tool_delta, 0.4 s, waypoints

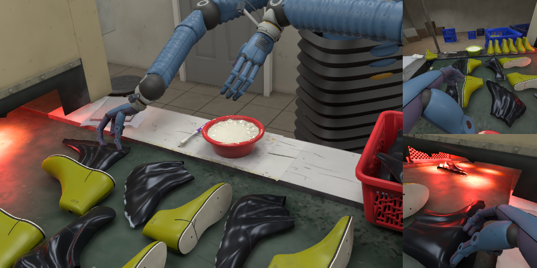R -346 686 1195, -25 83 -50, -90 -2 43, 51, tips 15 8 144, 24 74 142, 6 74 142, -9 31 71. L 42 430 1051, -57 81 13, 19 -2 98, 116, tips 15 50 122, 23 -135 125, 6 -135 125, -11 -135 120. Camera 1452, -3 49 87, 100 7 0

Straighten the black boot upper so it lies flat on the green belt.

R500500501500500500499t501500500i500500500m500499500r500500500 Lt500500500i500500500m500500500r500500501
